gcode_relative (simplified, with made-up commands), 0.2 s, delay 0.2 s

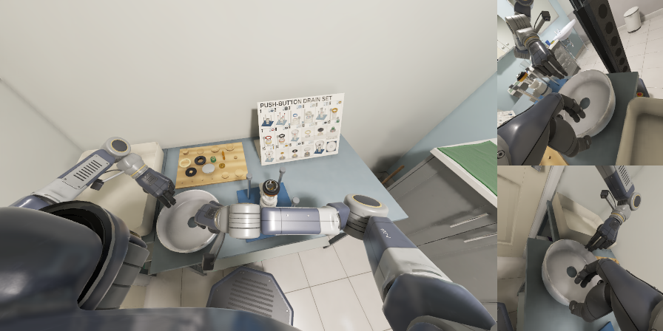R 250 180 110, 2 5 -100, 27 96 5, 32, tips 15 23 125, 24 70 126, 6 71 125, -10 40 66, -21 39 59. L 311 392 86, -1 -5 -100, 28 96 -5, 33, tips 15 -23 125, 24 -70 125, 6 -70 126, -10 -40 66, -21 -39 60. Base. Head 13 52. Camera 107 19 664, 60 14 -79, 23 -97 0

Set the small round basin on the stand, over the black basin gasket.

T1 G91 G1 X0.0 Y-0.4 Z-1.1 A0.0 B0.0 C0.0 S32.2
T2 G91 G1 X0.0 Y0.0 Z0.0 A0.0 B0.0 C0.0 S32.5
